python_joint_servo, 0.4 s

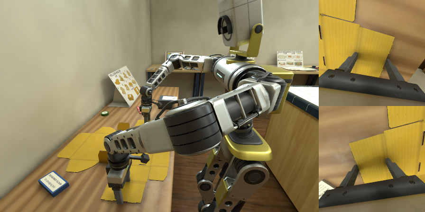R joints 94 38 -124 91 -87 57 -128, 465 -214 14, 0 1 -100, 2 100 1, 79. L joints 93 46 -123 87 -85 59 -142, 473 282 15, 0 -1 -100, 2 100 -1, 79. Torso joints 467. Base. Camera 302 670 517, 9 -91 -40, -100 -9 -1
right.servo_j([1.634, 0.667, -2.168, 1.582, -1.511, 1.002, -2.241])
right.gripper.move(0.079)
left.servo_j([1.619, 0.804, -2.150, 1.515, -1.487, 1.024, -2.481])
left.gripper.move(0.079)
torso.move(0.467)
base.move(0.000, 0.000, 0.000)

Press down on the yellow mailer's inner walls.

right.servo_j([1.656, 0.512, -2.193, 1.562, -1.607, 1.189, -2.069])
right.gripper.move(0.075)
left.servo_j([1.648, 0.672, -2.184, 1.541, -1.648, 1.186, -2.254])
left.gripper.move(0.075)
